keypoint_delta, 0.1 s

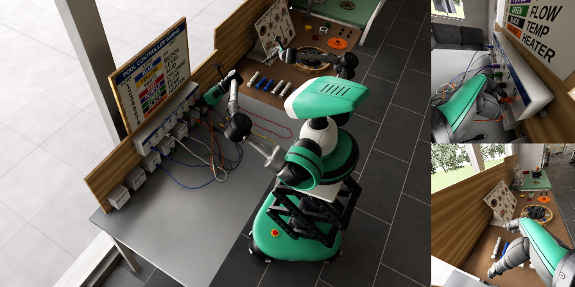R 289 1089 1436, -60 71 37, 52 0 85, 96, tips 15 -12 123, 21 106 124, 4 106 125, -13 107 122, -28 104 102. L -87 1142 1152, -62 71 34, 47 0 88, 0, tips 13 -38 123, 16 -60 126, 6 -45 63, -10 -43 56, -22 -42 51. Base. Camera 1353, 0 79 61, 100 0 0

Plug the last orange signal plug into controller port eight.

R499501501501499500501499500t500500500i500500500m500500500r500500500l500500500 L497500494505501509503501510t508468483i508540478m500500500r500500500l500500500 B500500500
